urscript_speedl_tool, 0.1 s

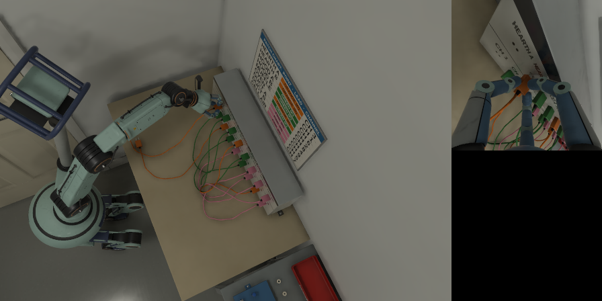R 70 1313 700, 65 72 23, 66 -40 -63, 18, tips 0 -19 145, 9 5 142, -19 11 146. Base. Camera 1478, 8 93 35, 100 -8 0

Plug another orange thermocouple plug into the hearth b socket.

speedl(in_tool([0.014, 0.006, 0.019, 0.13, 0.18, 0.08]), a=5)
rq_move(255)
set_thumb([0.000, 0.074, -0.051])
set_index([-0.082, -0.045, -0.070])
set_middle([0.085, -0.051, -0.082])
set_base([0.000, 0.000, 0.00])
